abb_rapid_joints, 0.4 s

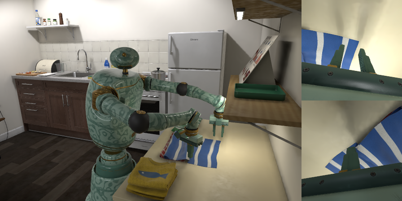R joints 97 34 -93 91 116 -100 26, 556 -166 812, -1 0 -100, -88 47 1, 0. L joints 98 11 -93 44 118 -99 -27, 672 144 809, 1 1 -100, 100 -1 1, 36. Torso joints 214. Base. Camera 728 -1173 1392, -34 90 -27, 94 35 -2
T_ROB_R: MoveAbsJ [97.5,34.0,-93.4,91.0,115.7,-100.1,26.4], vmax, fine, tool0;
T_ROB_R: g_MoveTo 0.0;
T_ROB_L: MoveAbsJ [97.6,11.2,-93.2,44.2,118.5,-99.3,-26.6], vmax, fine, tool0;
T_ROB_L: g_MoveTo 36.0;
Set_torso [214.2];
Set_base [0.0,0.0,0.0];

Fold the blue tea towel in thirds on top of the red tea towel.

T_ROB_R: MoveAbsJ [97.1,28.5,-90.9,79.8,117.3,-102.7,13.6], vmax, fine, tool0;
T_ROB_R: g_MoveTo 19.0;
T_ROB_L: MoveAbsJ [97.3,10.9,-93.1,43.7,118.2,-98.9,-27.0], vmax, fine, tool0;
Set_base [0.0,0.1,0.0];
